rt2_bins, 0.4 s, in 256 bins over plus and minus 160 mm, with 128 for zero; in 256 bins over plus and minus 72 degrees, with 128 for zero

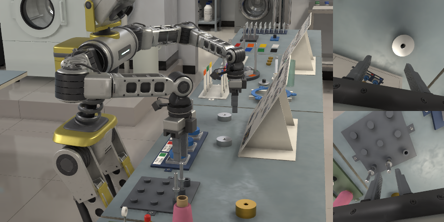R 398 -345 956, 0 0 -100, 21 98 0, 30. L 441 323 887, 0 0 -100, -21 98 0, 76. Base. Camera 768 -1701 1567, -27 91 -32, 96 28 -2

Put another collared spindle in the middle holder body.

0 129 128 112 128 128 128 185 128 128 128 128 128 128 80 128 128 128
